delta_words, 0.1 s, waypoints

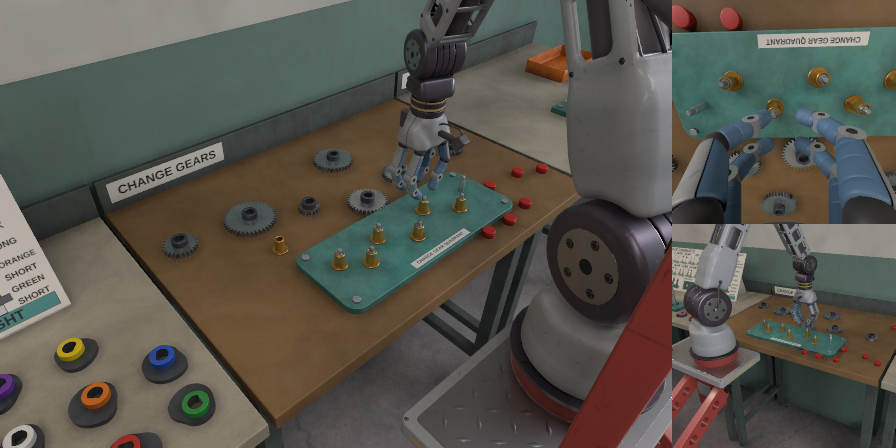R 154 525 783, 0 100 1, -75 0 -66, 26, tips 18 -21 147, 18 21 147, -18 20 146, -18 -20 147. Base. Camera 608, 0 62 78, 100 0 0

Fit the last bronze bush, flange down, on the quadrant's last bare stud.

R left 80 up 1 near 25 tipnear 1 open 1t500500500i500500500m500499500r500500499 B500500500
